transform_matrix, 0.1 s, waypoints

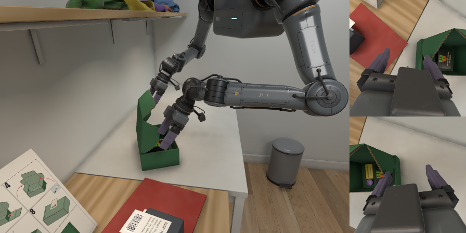R 389 -187 185, 56 3 -83, 4 -100 0, 94. L 412 187 186, 55 -9 -83, -16 -99 0, 94. Base. Camera 553 844 582, -25 -87 -42, -96 28 -3
right matrix: 0.828 0.042 0.558 0.389 0.034 -0.999 0.025 -0.187 0.559 -0.002 -0.829 0.185; gripper: 0.094
left matrix: 0.823 -0.158 0.546 0.412 -0.130 -0.987 -0.090 0.187 0.553 0.003 -0.833 0.186; gripper: 0.094
base: 0.000 0.000 0.000

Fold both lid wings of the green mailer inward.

right matrix: 0.832 -0.002 0.554 0.406 -0.060 -0.995 0.086 -0.216 0.551 -0.104 -0.828 0.191
left matrix: 0.836 -0.105 0.539 0.432 -0.031 -0.989 -0.145 0.214 0.548 0.105 -0.830 0.192
base: 0.000 0.000 -0.001
